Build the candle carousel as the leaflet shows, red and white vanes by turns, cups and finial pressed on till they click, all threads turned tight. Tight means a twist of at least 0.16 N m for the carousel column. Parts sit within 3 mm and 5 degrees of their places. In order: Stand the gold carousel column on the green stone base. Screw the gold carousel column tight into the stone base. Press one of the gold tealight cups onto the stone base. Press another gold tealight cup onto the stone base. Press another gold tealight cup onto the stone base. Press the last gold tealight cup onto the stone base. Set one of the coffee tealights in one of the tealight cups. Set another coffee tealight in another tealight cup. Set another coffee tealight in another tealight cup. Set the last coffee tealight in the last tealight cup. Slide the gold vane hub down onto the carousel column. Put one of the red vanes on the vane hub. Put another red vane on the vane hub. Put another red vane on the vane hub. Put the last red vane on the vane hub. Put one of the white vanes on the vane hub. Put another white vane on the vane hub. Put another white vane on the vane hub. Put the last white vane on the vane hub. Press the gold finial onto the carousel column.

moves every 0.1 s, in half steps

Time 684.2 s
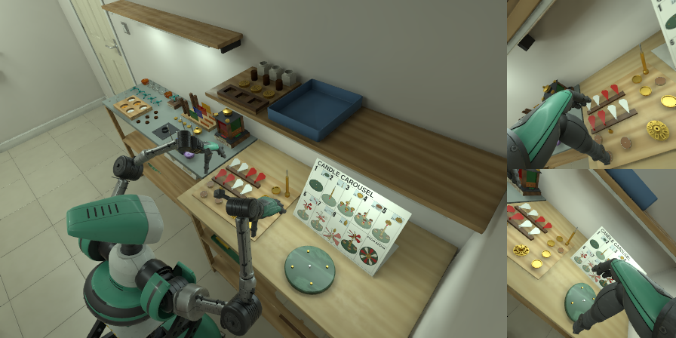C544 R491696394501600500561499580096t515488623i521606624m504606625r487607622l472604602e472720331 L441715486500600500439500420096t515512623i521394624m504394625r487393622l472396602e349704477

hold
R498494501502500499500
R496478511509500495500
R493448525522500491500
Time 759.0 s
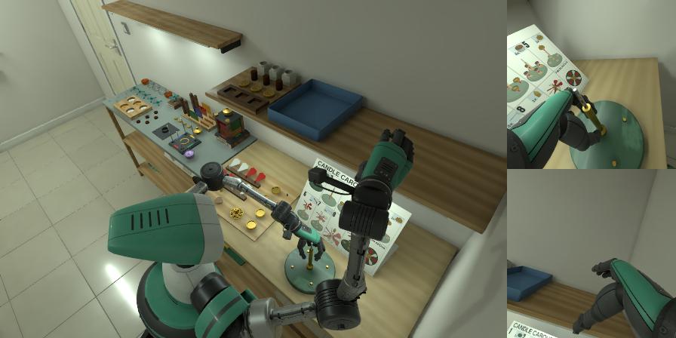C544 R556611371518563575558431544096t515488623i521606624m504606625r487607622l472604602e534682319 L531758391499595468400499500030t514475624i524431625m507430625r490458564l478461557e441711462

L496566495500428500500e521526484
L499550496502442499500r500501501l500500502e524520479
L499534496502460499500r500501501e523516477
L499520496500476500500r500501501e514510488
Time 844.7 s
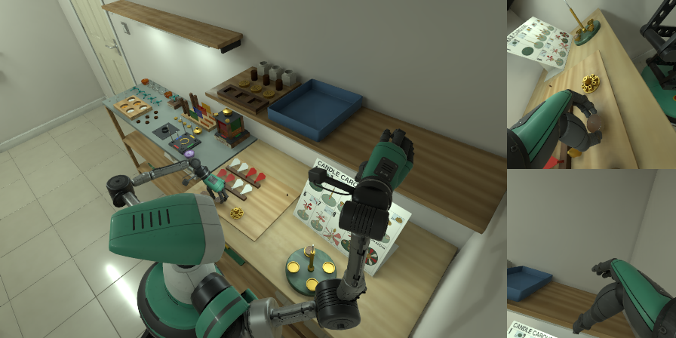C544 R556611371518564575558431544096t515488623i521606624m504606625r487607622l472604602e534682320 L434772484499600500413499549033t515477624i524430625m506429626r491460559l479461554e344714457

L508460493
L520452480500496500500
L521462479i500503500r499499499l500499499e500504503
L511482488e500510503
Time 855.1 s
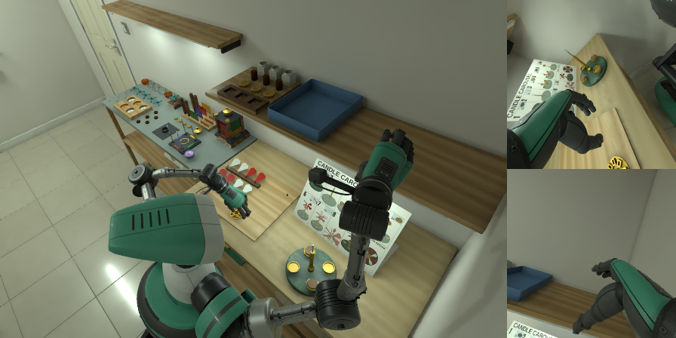C544 R556611371518563575558431544096t515488623i521606624m504606625r487607622l472604602e534682319 L462742441507599513416499554044t515483624i524424625m507423625r490460566l479460559e364714471

L432518608502470499500
L431520606501472502500
L430522605501476502500e428484433
L428524603501478502500e440492438
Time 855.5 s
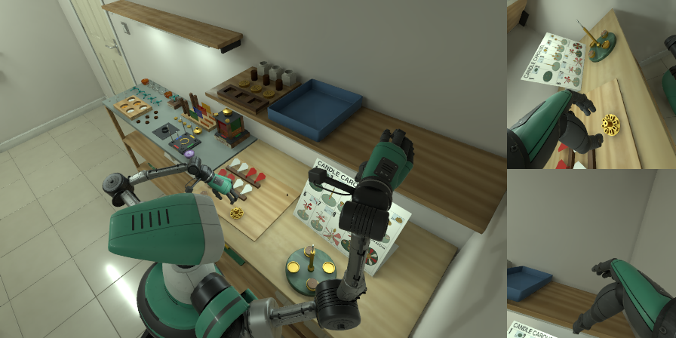C544 R556611371518563575558431544096t515488623i521606624m504606625r487607622l472604602e534682319 L448747463505599515407500537044t515483624i524424625m507423625r490460566l479460559e343710456

L426526600502478499500e454492442
L424528596503480500500e465492451
L422532593503482500500e470496457
L419536590501486502500
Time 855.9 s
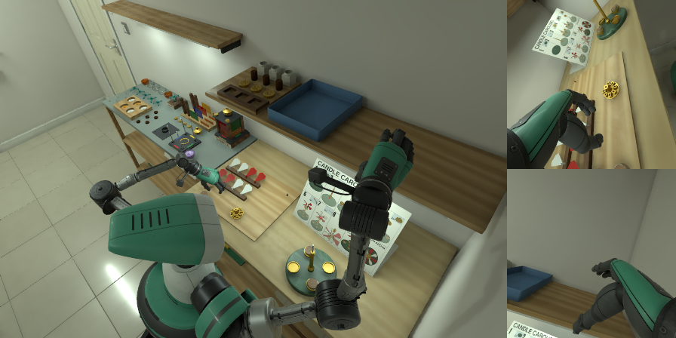C544 R556611371518563575558431544096t515488623i521606624m504606625r487607622l472604602e534682319 L431754484504599516403500523044t515483624i524424625m507423625r490460566l479460559e334708445

L417540578501488502500
L421542562503490500500
L435538536502492499500
L452532515
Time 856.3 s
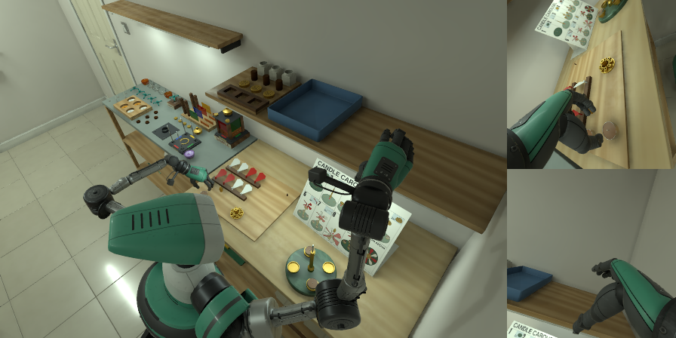C544 R556611371518564575558431544096t515488623i521606624m504606625r487607622l472604602e534682319 L416762495503599516401500517044t515483624i524424625m507423625r490460566l479460559e331708438

L474528504501498502500
L493526501
L502516499
hold
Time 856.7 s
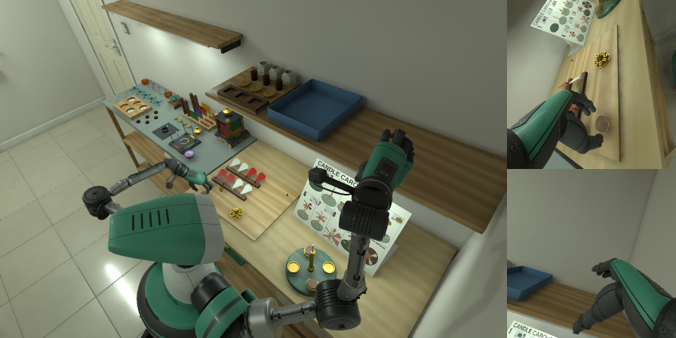C544 R556611371518564575558431544096t515488623i521606624m504606625r487607622l472604602e534682319 L414767496502598517401500516044t515483624i524424625m507423625r490460566l479460559e330707437

hold
hold
hold
L500500500
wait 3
L500514500
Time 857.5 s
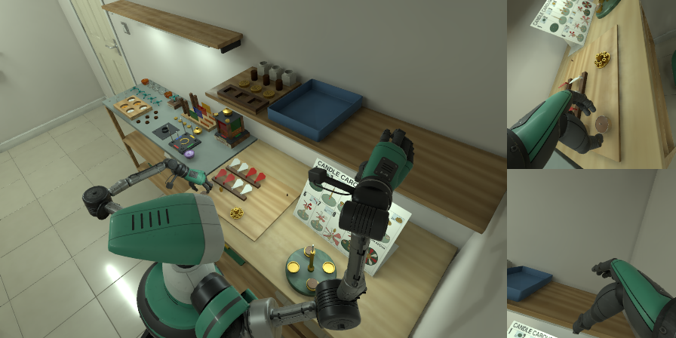C544 R556611371518563575558431544096t515488623i521606624m504606625r487607622l472604602e534682319 L414767496502598517401500516044t515483624i524424625m507423625r490460566l479460559e330707437

L503530500
L503534500499500498500
L502528499
L500516500
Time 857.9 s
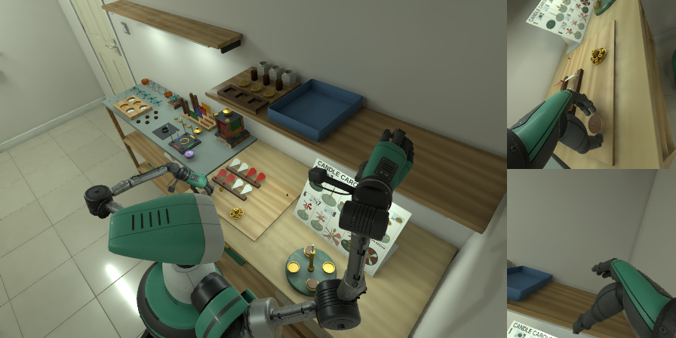C544 R556611371518564575558431544096t515488623i521606624m504606625r487607622l472604602e534682319 L414773496503599517401500516044t515483624i524424625m507423625r490460566l479460559e331708438

hold
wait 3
Lt500497500i500503500m500503500
Lt500495500i500505500m500505500
Li500505500
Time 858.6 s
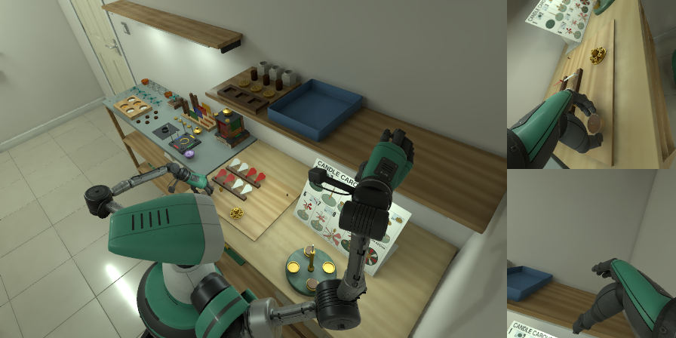C544 R556611371518563575558431544096t515488623i521606624m504606625r487607622l472604602e534682319 L414774496503599517401500516039t515480624i524426625m507426625r490460566l479460559e331708438

Lt500496500i500505500m500505500
Lt500496500i500505500m500505500
Lt500501500i500505500m500502500
Lt500497499i500501499
